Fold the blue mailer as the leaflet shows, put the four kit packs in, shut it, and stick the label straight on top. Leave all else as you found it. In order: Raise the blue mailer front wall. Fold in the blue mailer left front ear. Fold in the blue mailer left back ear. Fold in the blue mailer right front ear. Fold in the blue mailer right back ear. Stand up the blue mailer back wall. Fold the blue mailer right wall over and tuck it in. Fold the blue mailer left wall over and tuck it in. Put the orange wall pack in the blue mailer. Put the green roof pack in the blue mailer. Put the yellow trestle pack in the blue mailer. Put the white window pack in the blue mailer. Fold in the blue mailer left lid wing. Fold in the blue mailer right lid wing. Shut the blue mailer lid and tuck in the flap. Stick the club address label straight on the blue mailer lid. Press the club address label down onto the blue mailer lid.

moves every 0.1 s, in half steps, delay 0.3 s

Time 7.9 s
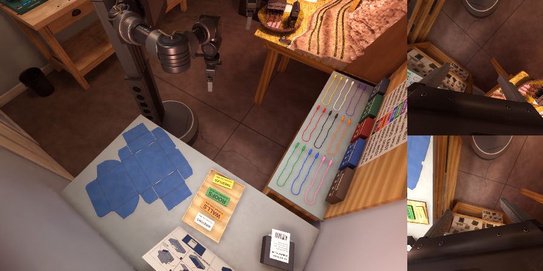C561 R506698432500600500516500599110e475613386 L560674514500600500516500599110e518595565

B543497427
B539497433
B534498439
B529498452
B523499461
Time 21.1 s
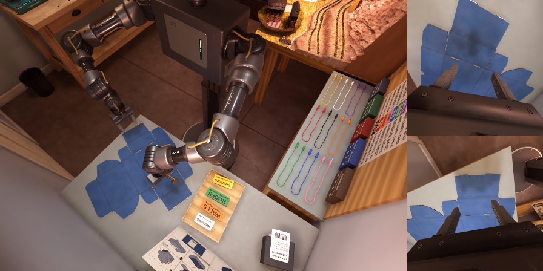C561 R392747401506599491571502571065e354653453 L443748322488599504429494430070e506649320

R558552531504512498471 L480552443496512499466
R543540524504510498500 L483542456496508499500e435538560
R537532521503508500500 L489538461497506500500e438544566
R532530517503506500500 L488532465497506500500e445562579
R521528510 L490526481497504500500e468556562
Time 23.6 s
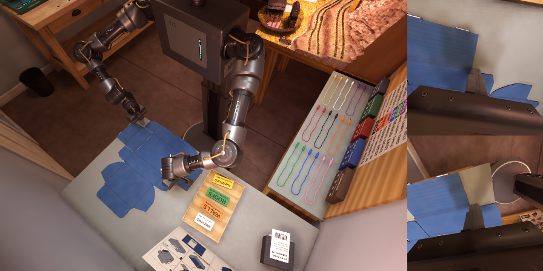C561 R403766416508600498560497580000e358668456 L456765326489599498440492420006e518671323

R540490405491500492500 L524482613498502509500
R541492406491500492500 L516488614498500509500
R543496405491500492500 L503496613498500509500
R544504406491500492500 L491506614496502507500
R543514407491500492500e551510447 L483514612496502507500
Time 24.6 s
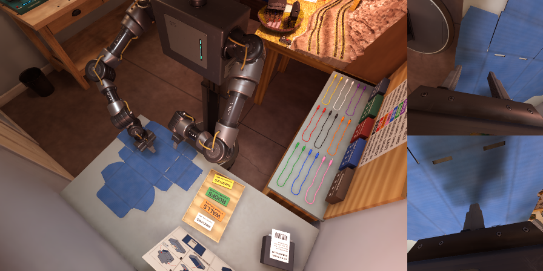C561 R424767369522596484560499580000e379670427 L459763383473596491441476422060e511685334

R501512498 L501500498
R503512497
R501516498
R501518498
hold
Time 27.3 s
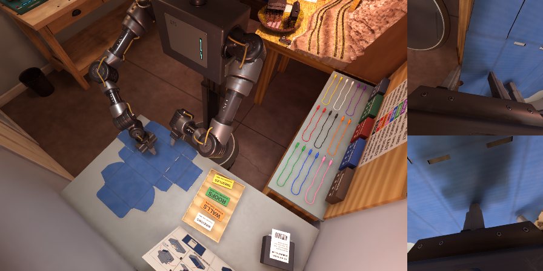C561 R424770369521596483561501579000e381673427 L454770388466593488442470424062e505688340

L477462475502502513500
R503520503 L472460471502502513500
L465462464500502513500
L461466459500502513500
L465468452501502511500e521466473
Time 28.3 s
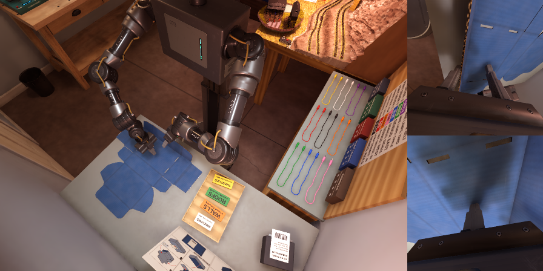C561 R423770369521596482561501579000e381673427 L445754376452588493444463426062e513676328

L468534454503498497500
L473542461503498497500
L481546470504500495500
L487544478505500494500
L493522486500498494500e485500505
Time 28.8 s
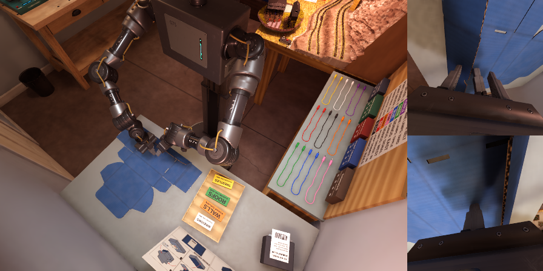C561 R423770369521596482561501579000e381673427 L437758366454589496443467425060e513673326

L504494498494496495500
L520472520489496498500
L536458541486498501500
L547470559486498501500
R503516505 L544488562486498501500e462514526
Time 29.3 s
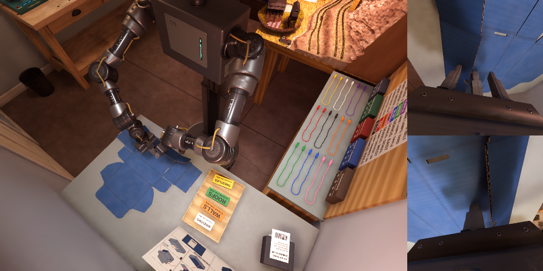C561 R424770369521596482561501579000e381673427 L436759365459591498442472423061e510672327

R503498505 L516500546
R502480501 L486502519
R486476483 L468502491
R471486467 L464500471
R463498460 L461498459
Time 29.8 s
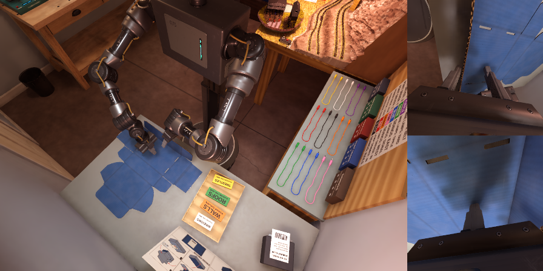C561 R424769370521596483561500580000e381673427 L444754378458590488444464426060e504674330

R461500459 L464494459
R475496468 L487472475
R489494480 L518450497500500500495e493462486
R498504490 L559458517501498493500
R501518498 L590486527505498485492
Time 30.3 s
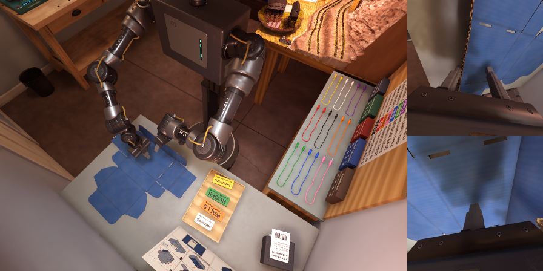C561 R416766361522596483561500580000e383670423 L435753370459590488444464426060e502671330

R502522501500500500500 L605510525506498481500
R500516500 L606522512506496481496
R500512497 L597538489506496481500
R500512500 L586554468506498481496
R500512500 L575564453507498480500e584518480
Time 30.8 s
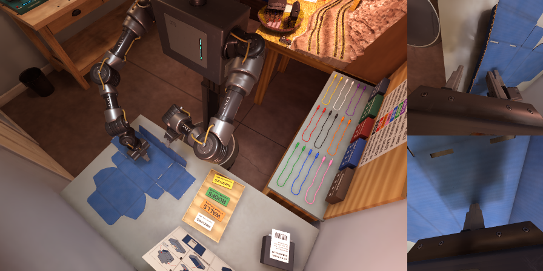C561 R416769359522596483560500580000e386671421 L454747374467594491442472424048e503666327

R500516500 L566564451507498482500e574512485
L540540466505498488500e546508492
L513516485e518502497
hold
hold
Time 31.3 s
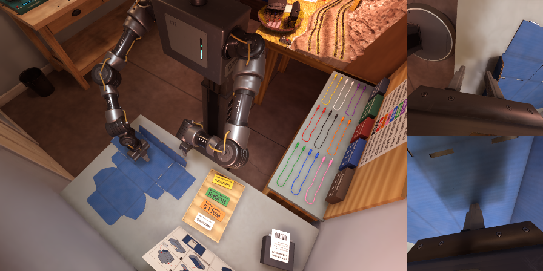C561 R415770359522596483560500580000e386671421 L474761365483598495440485421044e521671323

hold
hold
L489504472500504500500
L478506449500506500500
L467506437
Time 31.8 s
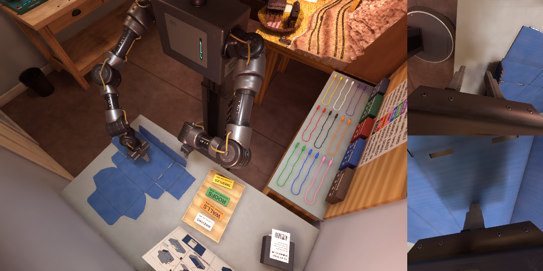C561 R415770359522596483560500580000e387671421 L475762365483599495440486421044e523671322

L459502443500502500500
L444502455
L432506468500500500500
L429506500503500503500
L434502528506500505488e453506515
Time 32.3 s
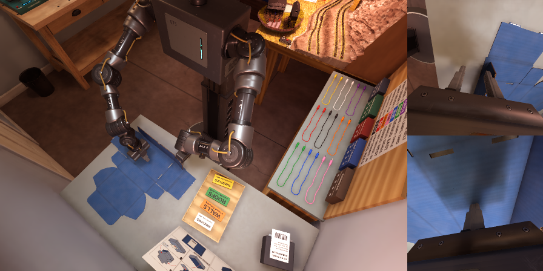C561 R415770359522596483560501580000e387671421 L468762354483598496438486423043e524668321

L444502544509502508500e461508514
L451502545512502508472
L459500539515502505500
L460500534517500502492
L467500529513500500500
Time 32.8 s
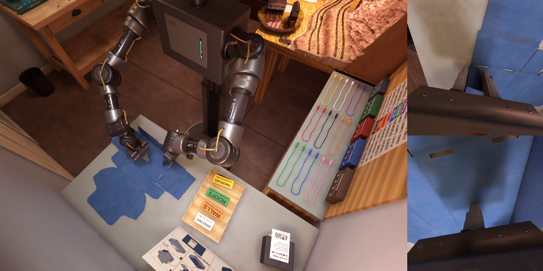C561 R415770359522596483560500580000e386671421 L452763357479598500438487423026e513669324

R503516500 L472502523509500502500
L484500513
L494500500503502500524
L502486489499502502500
L511468478495500503500
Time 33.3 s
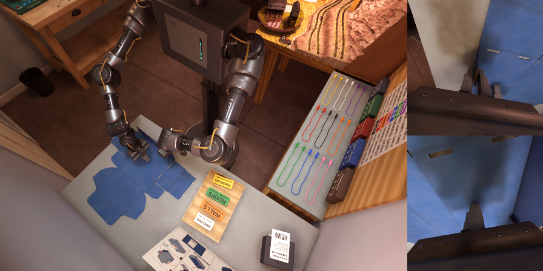C561 R415770359522596483560500580000e386671421 L444762365478597510438494422012e508671327

L522442469493498499500
L527426457491502492495
L524436441489524491500
L519464429488546492493e510440477
L513486421490560494500
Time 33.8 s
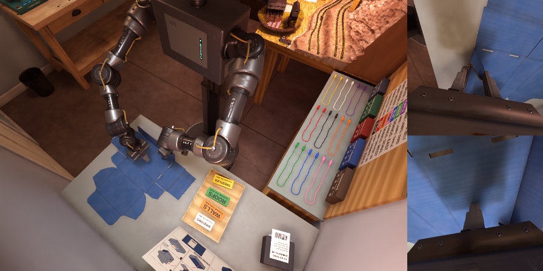C561 R415770359521596483560500580000e386671421 L447754361477597507437491423036e510667324

L504496416490562494495
L500508418490562494500
L493518420488562495495
L488524421488562495500
L487528423488560495494
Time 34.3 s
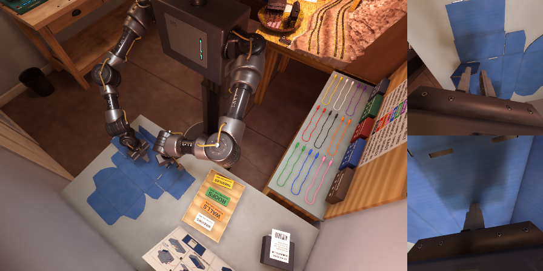C561 R415770359521596483561501580000e386671421 L451747343486599505410489458021e512654319

L486530424485562495500
L485534426487562497500e460494516
L483540430488562495500
L484548436488560495490
L481560449485562495500
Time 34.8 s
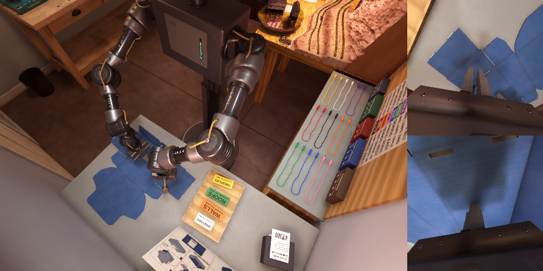C561 R415770359521596483561500580000e386671421 L448753323492600500401492513010e506651320

L481564460487558497500
L487544478491538498500
hold
hold
hold
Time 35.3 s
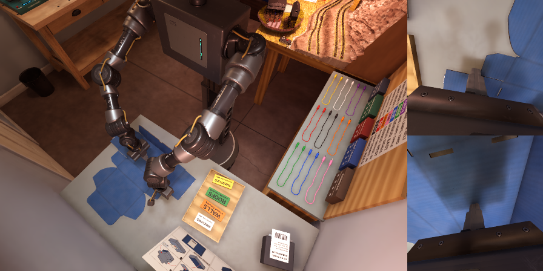C561 R415770359522596483561500580000e387671421 L444766310494600494421499561000e493656328

hold
hold
L498504499
L500506500
hold
hold
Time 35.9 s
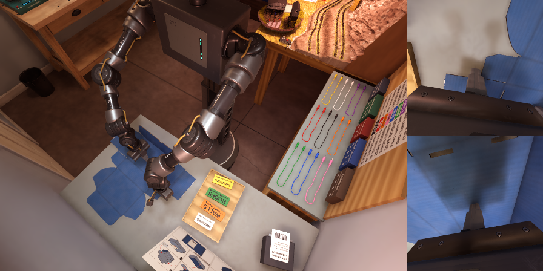C561 R415770359521596483561500580000e387671421 L444767309494600493422500563000e492657329

hold
L494514498
L490524499
L492522501501500498500
L494512500e498518509
L495506503
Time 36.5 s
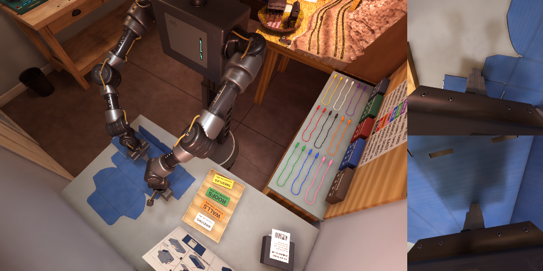C561 R415770359521596483561501580000e387671421 L443769310494600493422500563000e492659330

L492504503
L488504505
L486504507503500503500
L489504506511500512500
L489502506520500525500
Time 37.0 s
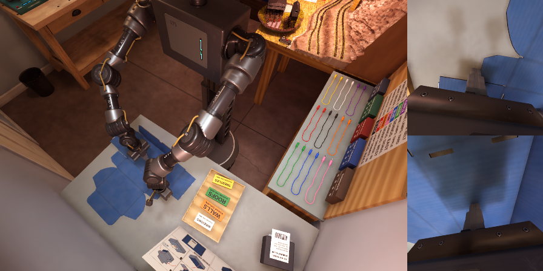C561 R415770359521596483561501580000e386671421 L442771310495600493422500563000e490662333

L489500506525500532500
L489498506527500533500
L488494508528502532500
L487490510526502531500
L485482511525500529500
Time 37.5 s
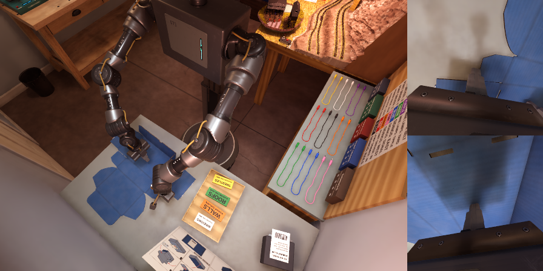C561 R415770359521596483561501580000e386671421 L441770311479598506424480561000e498663328

L483476514522500530500
L477470517520502525500
L472466521517502520500
L465468528511500512500
L458474533505500507500
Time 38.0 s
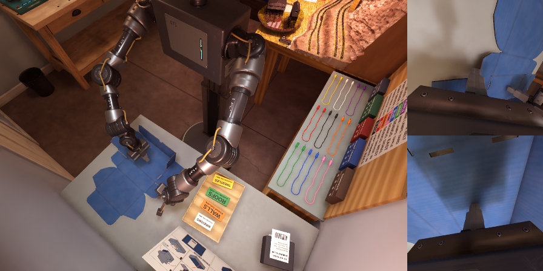C561 R415770359521596483561500580000e386671421 L440766312456586524433450554000e511666323

L454482535499506502500
L460484529490510497500
L458488530481506494500
L453496536478502495500
L450508539478498495500
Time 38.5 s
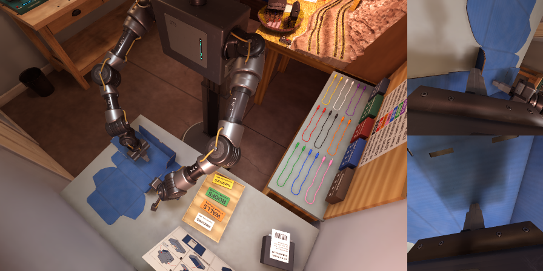C561 R415770359521596483561500580000e386671421 L432759318451582529438443554000e513665322

L452518538478496495500
L457532532481496497500
L464540527486498501500
L474544518
L487540510
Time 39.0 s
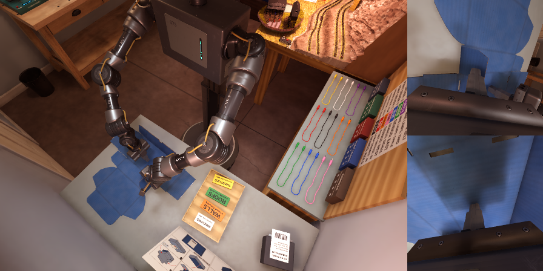C561 R415770359521596483561500580000e386671421 L420760328455589513435458564000e504663325

L492528503
L497510500500500497500
L500470497498498490500e484464491
L507432492496496480500
L520408477492494472500
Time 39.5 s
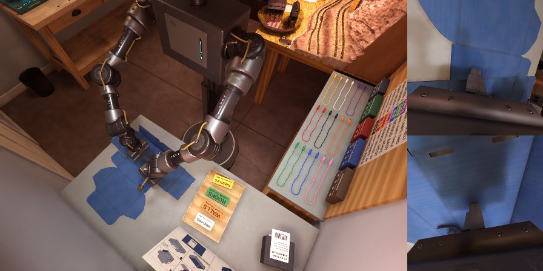C561 R415770359521596483561501580000e386671421 L416768332455589508435461565000e497669331

L536412468491494468500
L528444474494496479500
L512478486
L502500494501500496500
hold
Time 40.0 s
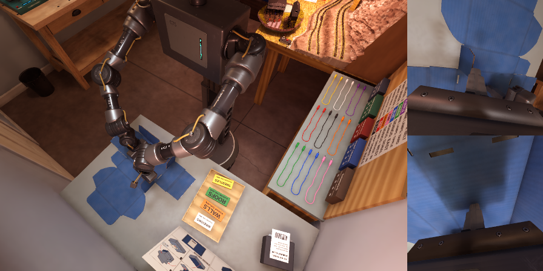C561 R415770359521596483561501580000e386671421 L421750328472596501427478564000e493654327

hold
hold
hold
hold
hold
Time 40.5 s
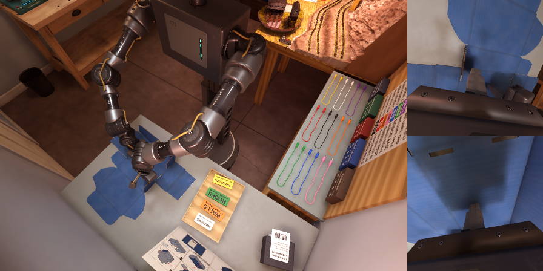C561 R415770359521596483561500580000e386671421 L421749327475597501426480564000e492651327

L500502497
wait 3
R500488503 L504492541492502509500
R496456507500500500510 L510480577486502517500
R483414523499500504509e441444520 L511480567488502514500
R477394549499502507515 L503492534
R476398574501502508500 L491518535496500505500
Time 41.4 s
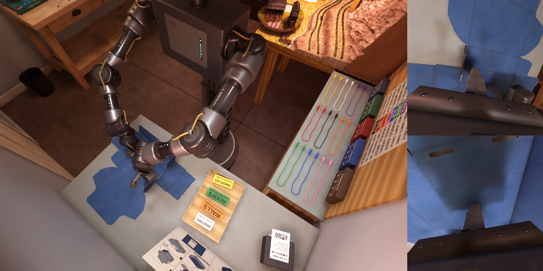C561 R415769359522596484560500580000e386671422 L422749329473596499427480565000e494651326

R484418592501502508513 L480538557495500506500
R500452611502502510500 L477552570493500508500
R512482627501502511507e455490559 L478556565492500509500
R520498633501502511500 L482566548492500509500
R521502632502502510507 L485570532492502509500
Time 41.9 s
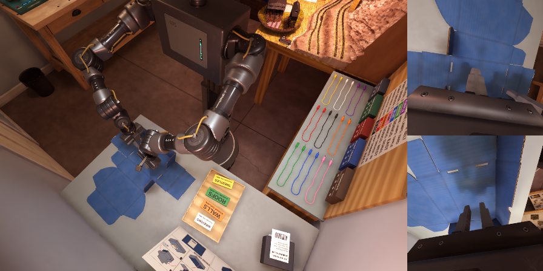C561 R411746373515597482561504579022e368657432 L421750343465593493429478567000e495654326

R514520625502502510500 L493560515e492540525
R504542609502502510508 L497540503e495522515
R488578572501502508500 L498524496
R477600533501502508500 L500516500
R477576512 L500512500
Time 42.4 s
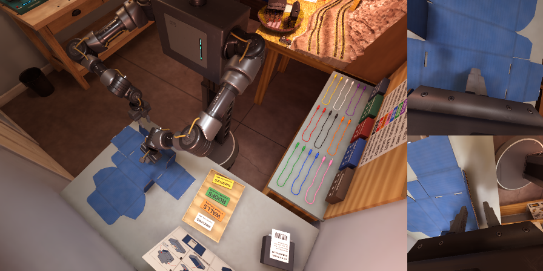C561 R414745405505598482562511577036e360658445 L417766355459590488431478569000e490667335

R490530502500500503500 L500510500
L500514500
L500516500
L500518500
hold
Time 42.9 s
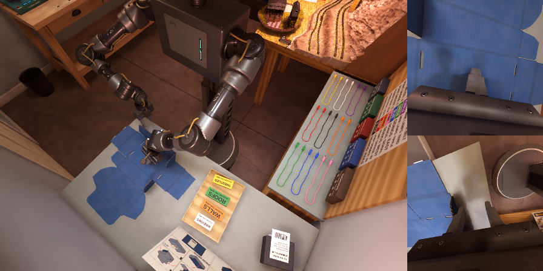C561 R411762415500598483563514577044e360670455 L417769354458590487431478569000e490669336

hold
hold
hold
R497502495
hold
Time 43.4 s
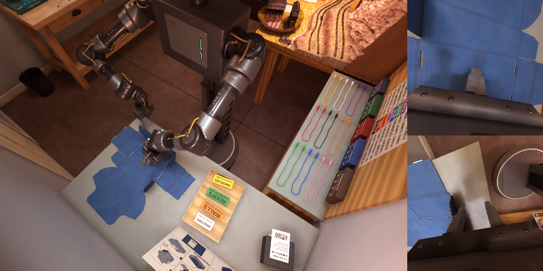C561 R411762415499598483563514577044e360670455 L417769354458590487431478569000e490670336

hold
hold
R478504489
R457506476e489484506
R448506463
R454502450
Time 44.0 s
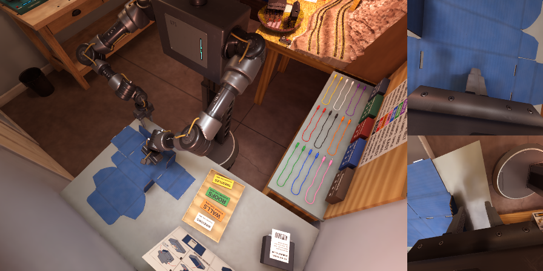C561 R411762415499598483563514577044e360671455 L417769354458590487431478569000e490670336

R470502437
R486504427500500500497
R515504431498500496500
R541502440497500495490
R555502455495498490500
